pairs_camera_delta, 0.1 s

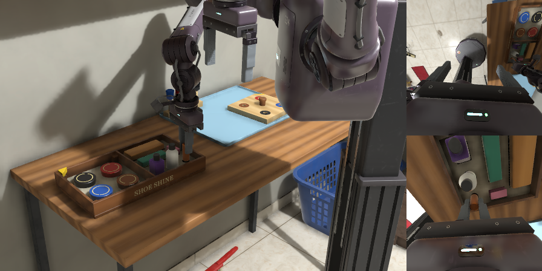R -49 34 1424, -2 90 44, -53 -38 76, 19. L 48 -135 982, -1 89 45, -56 -37 74, 110. Base. Camera 734, 1 -90 -44

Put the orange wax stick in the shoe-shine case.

R: position x=-1 y=+1 z=+2 grip=-4 | L: position x=+0 y=+0 z=+0
